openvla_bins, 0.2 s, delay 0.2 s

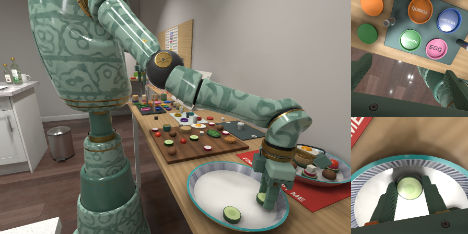R 230 203 445, -3 95 32, -22 31 -92, 37. L -233 -243 1228, -2 95 32, 44 29 -85, 110. Base. Camera 357, 2 -95 -32

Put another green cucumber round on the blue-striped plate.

128 128 128 128 128 128 80 128 128 128 128 128 128 255 128 128 128
